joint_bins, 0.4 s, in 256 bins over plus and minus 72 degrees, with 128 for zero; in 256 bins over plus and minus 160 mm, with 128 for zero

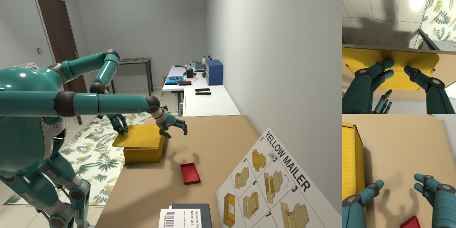R joints 103 25 -94 33 124 -46 20, 740 -18 892, 37 43 -82, 92 -10 37, 65, tips 0 -42 146, 12 40 147, -12 40 147. L joints 114 42 -96 114 70 -71 13, 472 23 904, 40 0 -91, 0 100 0, 21, tips 0 20 145, 12 -19 146, -12 -19 146. Torso joints 449. Base. Camera 800 -854 1357, -9 91 -39, 100 7 -7

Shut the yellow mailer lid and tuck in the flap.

128 132 124 142 124 136 138 133 128 128 128 128 128 128 128 128 128 127 128 128 128 128 128 128 43 128 128 128 128 128 128 128 128 128 128 128 128 128
